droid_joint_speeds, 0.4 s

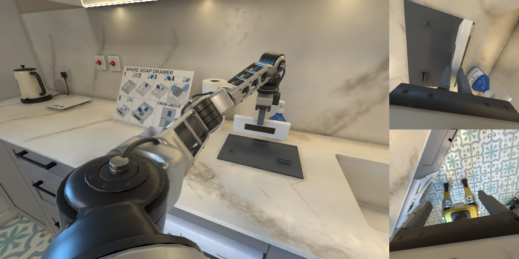R joints 124 19 -80 108 -52 98 -85, 279 -19 248, 0 0 -100, 0 -100 0, 110. L joints 80 52 -44 51 -128 105 -58, 530 546 123, 14 14 -98, 69 69 20, 15. Torso joints 427. Head 68 27. Camera 75 85 389, 34 83 -45, 93 -38 0

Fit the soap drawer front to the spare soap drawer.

[0.00, 0.00, 0.00, 0.00, 0.00, 0.00, 0.00, 0.00, -0.24, 0.77, 0.00, 0.96, 0.69, 0.26, 0.37, 0.99, 0.001, 0.00, 0.00]
